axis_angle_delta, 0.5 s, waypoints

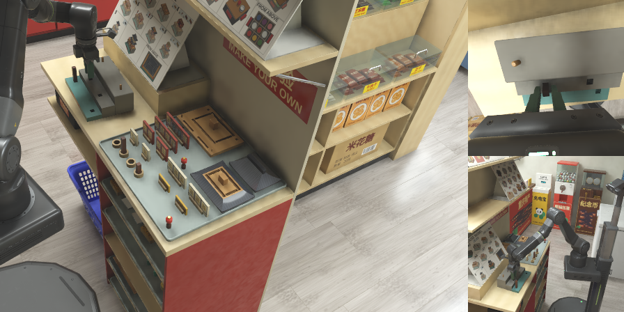R 556 316 76, 0 0 -100, -26 -96 0, 21. Base. Camera -240 -1009 1179, 57 44 -69, 70 -70 12

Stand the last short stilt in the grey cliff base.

position: -1.8 -6.3 3.6; rotation: -0.08 0.04 1.00 0.9; gripper: 3.7
